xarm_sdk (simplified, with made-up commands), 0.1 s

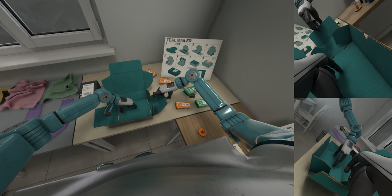R 444 -176 104, 4 24 -97, 17 95 24, 36, tips 15 12 112, 15 82 113, 6 44 74. L 457 35 16, 1 0 -100, -14 99 0, 55, tips 15 1 124, 14 -94 125, 7 -44 72. Base. Head -13 56. Camera 121 -16 616, 55 -12 -82, -22 -98 0
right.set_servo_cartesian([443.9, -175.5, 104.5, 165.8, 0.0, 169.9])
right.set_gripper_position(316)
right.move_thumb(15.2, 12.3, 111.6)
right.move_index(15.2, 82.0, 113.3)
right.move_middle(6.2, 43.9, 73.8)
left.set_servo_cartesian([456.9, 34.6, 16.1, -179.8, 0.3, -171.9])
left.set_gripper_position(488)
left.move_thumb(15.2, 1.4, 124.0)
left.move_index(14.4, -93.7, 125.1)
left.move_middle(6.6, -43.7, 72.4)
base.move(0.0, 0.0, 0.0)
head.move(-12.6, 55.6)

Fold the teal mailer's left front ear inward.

right.set_servo_cartesian([444.8, -175.6, 104.2, 165.9, 0.0, 169.9])
right.set_gripper_position(421)
right.move_thumb(15.2, 2.3, 124.6)
right.move_index(14.6, 88.0, 124.7)
right.move_middle(6.3, 43.5, 73.9)
left.set_servo_cartesian([454.4, 37.3, 45.1, -180.0, 0.2, -171.9])
left.set_gripper_position(262)
left.move_thumb(16.2, -18.6, 125.0)
left.move_index(16.4, -74.7, 126.1)
left.move_middle(6.6, -43.7, 69.4)
base.move(0.1, 0.0, 0.0)
